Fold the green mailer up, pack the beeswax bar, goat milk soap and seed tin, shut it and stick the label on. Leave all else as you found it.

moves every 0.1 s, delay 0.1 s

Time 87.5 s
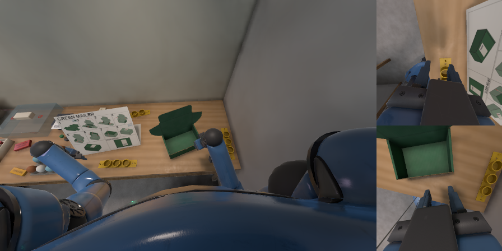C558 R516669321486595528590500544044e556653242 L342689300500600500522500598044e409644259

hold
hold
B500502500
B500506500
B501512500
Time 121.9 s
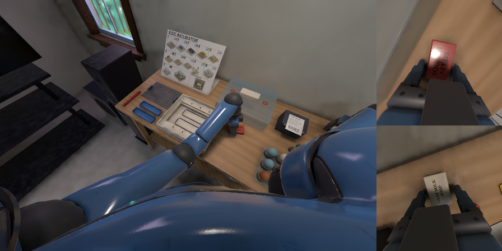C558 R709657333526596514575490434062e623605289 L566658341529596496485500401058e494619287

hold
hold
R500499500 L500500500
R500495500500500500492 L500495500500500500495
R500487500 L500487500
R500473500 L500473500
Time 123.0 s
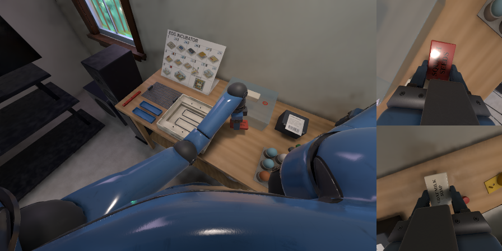C558 R709644333525596514575490434053e624603289 L566645340529596496485500401055e496616289

hold
hold
hold
hold
R500500500 L500500500
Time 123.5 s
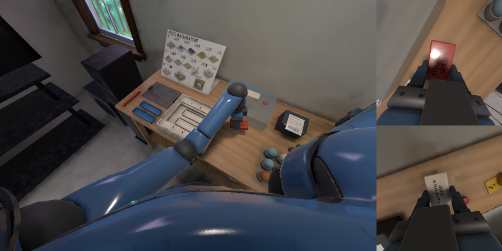C558 R709644333525596514575490434053e624603289 L566645341529596496485500401055e496616289

R500497500e500495500 L500497500e500495500
R500491500e500490500 L500492500e500490500
R500487500e500485500 L499487499e500485500
R499483499e500482500 L499483499e500482500
R499479499e500479500 L500480500e501479501
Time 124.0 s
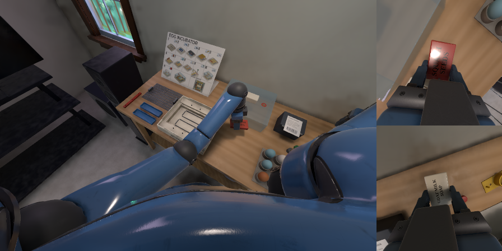C558 R709644333525596514575490434053e624603289 L566645340529596496485500401055e496616289

R500476500e501478500 L500476500e501477501
R500475500e501478501 L500476500e501477501
R500478500e500479500 L500479500e501478501
R500481500e500479500 L499481500e500479500
R500481500e500479500 L499481500e500479500
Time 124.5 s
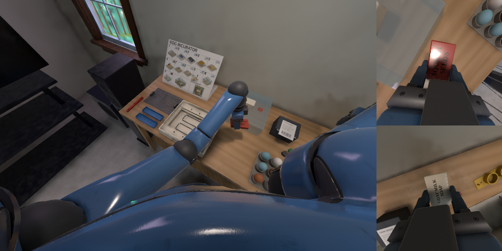C558 R709643333525596514575490434053e624602289 L566644341529596496485500401055e496615289

R500480500e500479500 L500480500e500479500
R500481500e500480500 L500481499e501479500
R499480499e500480500 L500480499e501479500
R499481499e500480500 L500481500e500479500
R500480500e500479500 L499480500e500479501
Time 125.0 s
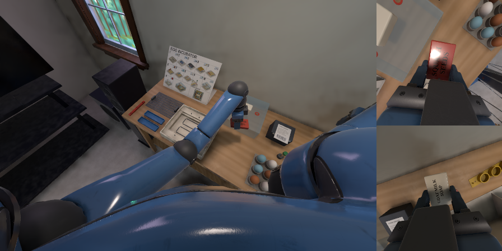C558 R708642333525596514575490434053e624602289 L566643341529596496485500401055e496615289

R500480500e501479500 L499481500e500480501
R500481500e500480500 L500482500e500480500
R500482500e500480500 L500482500e500480500
R500482500e500480500 L500482499e500480500
R500482499e500480500 L500483499e500480500
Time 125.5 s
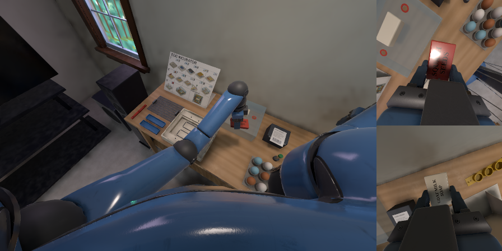C558 R709642333525596514575490434053e624602289 L566643341529596496485500401055e496615289

R499481499e500480500 L500481500e500479500
R499480500e500479500 L499480500e500479501
R500480500e500479500 L499480500e500479501
R500481500e500479500 L499482500e500480500
R500481500e500479500 L500481500e500479500
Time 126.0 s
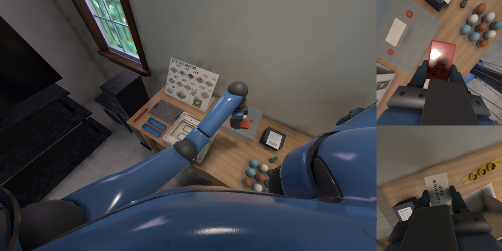C558 R709643333525596514575490434053e624602289 L566644341529596496485500401055e496615289

R500480500e500479500 L500481499e500479500
R500480499e500479500 L500480499e501479500
R499480499e500480500 L499481500e500479501
R499481500e500480500 L499481500e500479501
R500484500e500480500 L500484500e500480500
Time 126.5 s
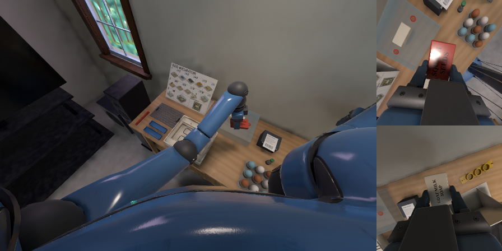C558 R708643333525596514575490434053e624602289 L566644341529596496485500401055e496615289

R500488500e500482500 L500488499e500482499
R500492500e500488500 L500493499e500489499
hold
hold
hold
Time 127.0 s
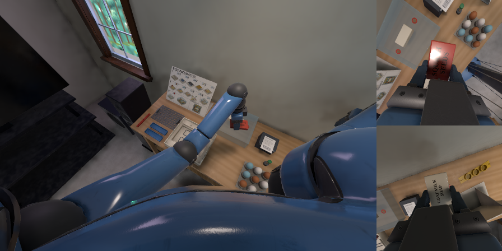C558 R709644333525596514575490434053e624603289 L566646340529596496485500401055e496616289

hold
L499499500
R497500499 L497500500500499500500
R481503498500498500500 L487503498500494500500
R463507498500495500500 L474508497499487500500
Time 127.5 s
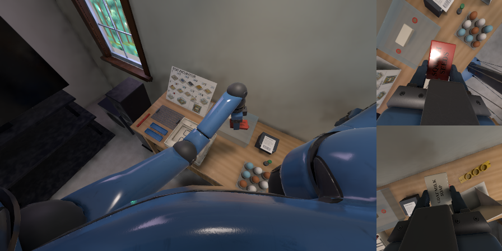C558 R705645333525596514575490435053e621607289 L563646340529596497489500401055e494618288

R450509498500494501500 L465510496500483500500
R444508497500494502500 L462511495500482499500
R443509496500494502500 L461511495501482498500
R444510497500494501500 L462511495501481498500
R452510497501495500500 L467510496501483498500
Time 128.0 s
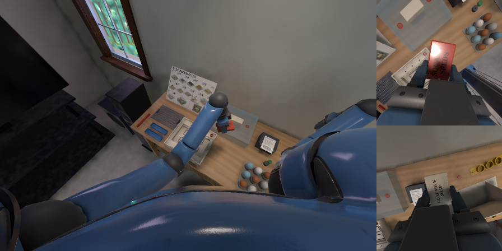C558 R677649332522596517582491444053e604630284 L544651338531595508523501403055e481634279

R463508498502496499500 L476508497501488499500
R471507499503496498500 L481507498500490499500
R473506499503497498500 L482506498500491499500
R465507498503497498500 L476508497500489499500
R453508497503495497500 L467510496500485499500
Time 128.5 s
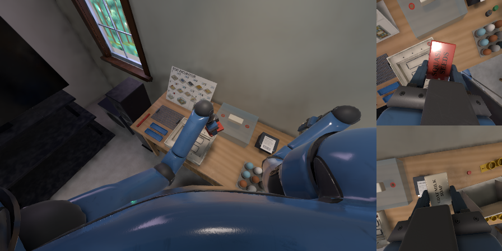C558 R658653331525594523585490449053e588641278 L531655337530594515543501410055e471641273

R445510497503494497500 L462511495500482499500
R444509497503494498500 L460511495499482500500
R445510497503494500500 L461511495498482500500
R446511497503494501500 L462512495499482500500
R446511497502493501500 L463512496499482500500
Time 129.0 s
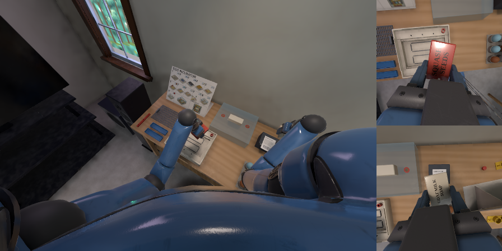C558 R629658330525592531590490458053e567651267 L510661335525594523571499430055e461648263

R445511497501493501500 L462511495498481500500
R445511497501494502500 L461511495498481501500
R445510498501494503500 L461512495498482501500
R445510498500493503500 L461512495498482501500
R445511497499493504500 L462511495498482501500
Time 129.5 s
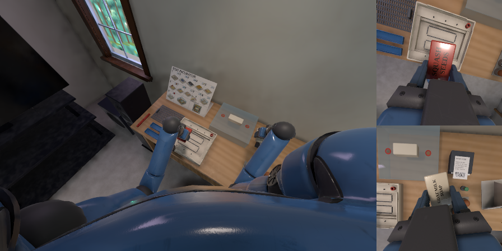C558 R599663329518592535595493469053e552654253 L489667332515595527591497459055e452652253

R445511497498493504500 L462511495497482501500
R446511497497493504500 L462512495497482501500
R445511498497494504500 L462512495498482501500
R445510498496494504500 L461511495498481501500
R460508498497495503500 L461511494497481501500
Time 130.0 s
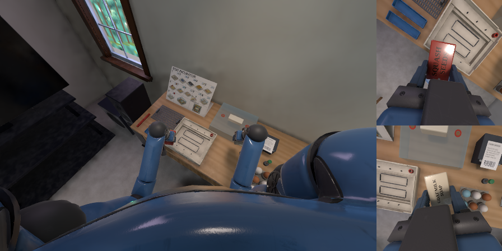C558 R569668328508594532598498481053e548653241 L468673330505596526600497493055e447653246

R482504499 L462512494497482501500
L462512494497482501500
R500501500500500501500 L462511494497481501500
L462511494497481501500
R500501500 L461512494497482501500
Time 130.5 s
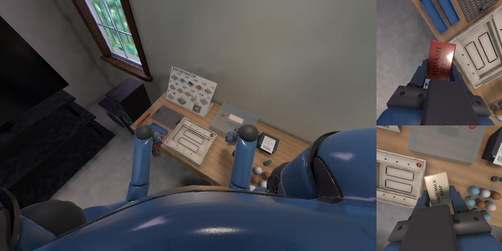C558 R564669327505595531599500483053e549653240 L446678327496598520596499528055e444654242

L471509496499487501500
L488504498500494501500
hold
L501500500
hold
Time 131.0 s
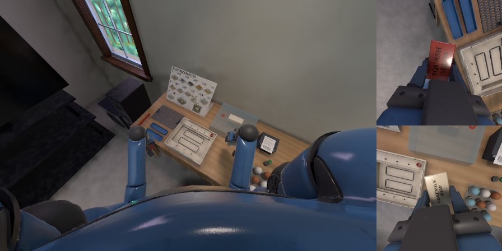C558 R564669327505595531599500483053e549653240 L439681326492598518592500540055e444654241

hold
hold
B498498499
B495493497
B491488496
B488483494
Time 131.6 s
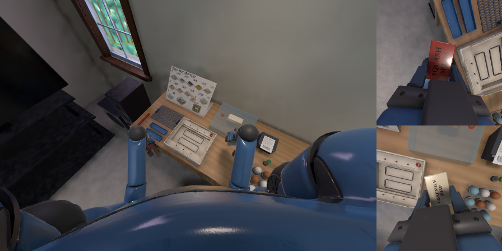C558 R565669327506595531599499483053e551653239 L440681325493598518592500540055e446654240

B485479492
B482475490
B479471489
B477468488
B475466487
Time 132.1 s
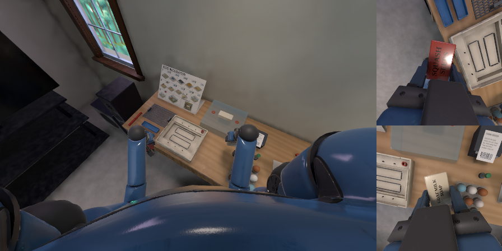C558 R564669327506595531599500483053e551653239 L439681325492598518592500540055e447654240

B473464486
B471462485
B470460484
B470459484
B470459484
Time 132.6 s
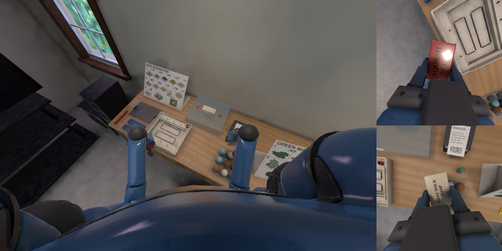C558 R564669327505595531599500483053e552653239 L439681326492598518592500540055e447654240

B470460485
B470460485
B471461485
B473463485
B475466486
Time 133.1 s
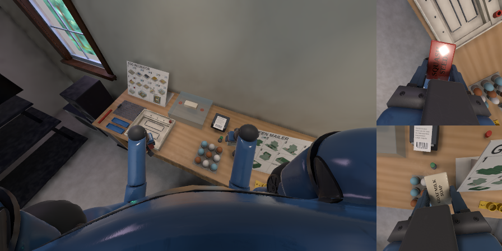C558 R564669327505595531599500483053e551653239 L439680326492598518592500540055e446654240

B477469488
B479472489
B482475491
B485479492
B488484494
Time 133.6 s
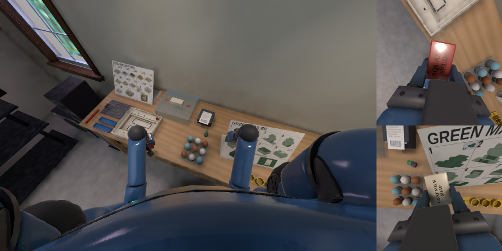C558 R564669327505595531599500483053e550653240 L439680326492598518592500540055e445654241

B491488495
B495492497
hold
B498497499
B496493498
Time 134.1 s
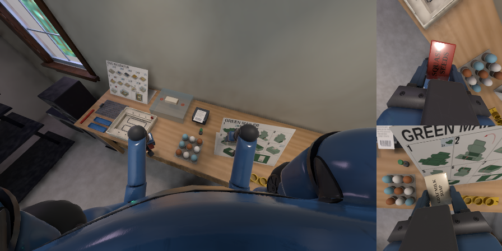C558 R564669327505595531599500483053e548653241 L439680326492598518592500540055e444654241

B494487496
B492482494
B489476492
B487472491
B485468489
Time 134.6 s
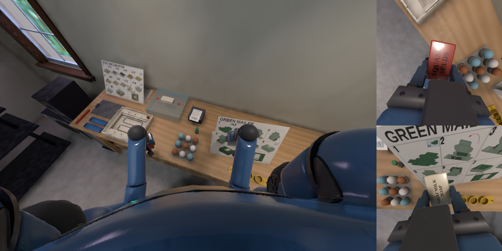C558 R564669327506595531599500483053e551653240 L439681326492598518592500540055e446654240

B484465488
B483462487
B481459487
B480457486
B479455485
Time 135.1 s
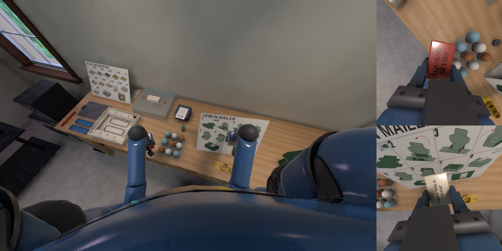C558 R564669327506595531599500483053e552653239 L439681325492598518592500540055e447654240

B479455484
B478454485
B479454485
B479455485
R500501500 B480457485
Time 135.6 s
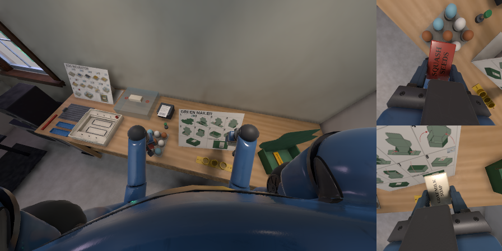C558 R564669327505595531599500483053e551653239 L439680326492598518592500540055e447654240

B481459486
B482462487
B484465489
B485468490
B487472491
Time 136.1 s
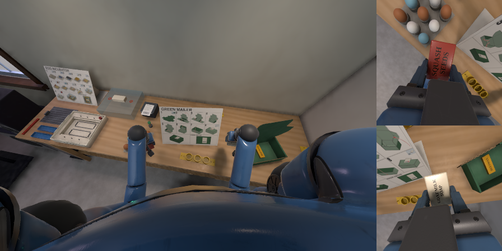C558 R564669327505595531599500483053e550653240 L439680326492598518592500540055e445654241

B489476492
B492481493
B494486495
B496492497
hold
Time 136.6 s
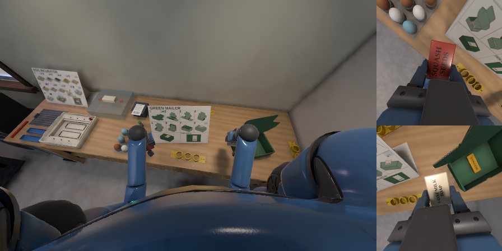C558 R564669327505595531599500483053e548653240 L439680326492598518592500540055e443654241

B500497499
B499492498
B497485496
B495479494
B493473492
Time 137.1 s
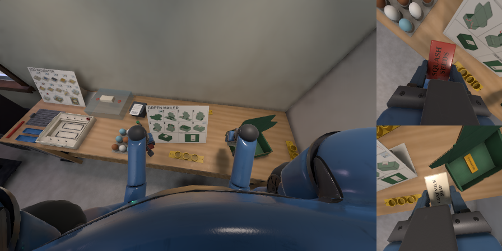C558 R565669327506595531599499483053e552653240 L440681325493598518592499540055e448654241

B492468490
B491464489
B491460488
B490457487
B489454486
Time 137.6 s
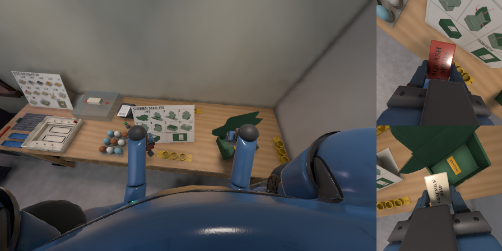C558 R564669327506595531599500483053e552653240 L439681326492598518592500540055e447654241

B489452485
B488450484
B488449484
B488449485
B488450485
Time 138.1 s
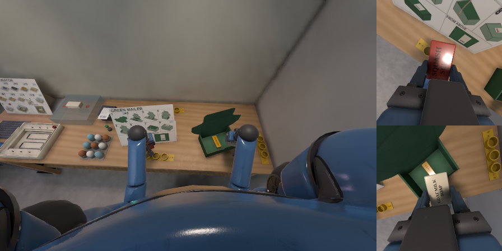C558 R564669327505595531599500483053e551653240 L439680326492598518592500540055e447654241

B488451485
B489452485
B489455486
B490458487
B491462488
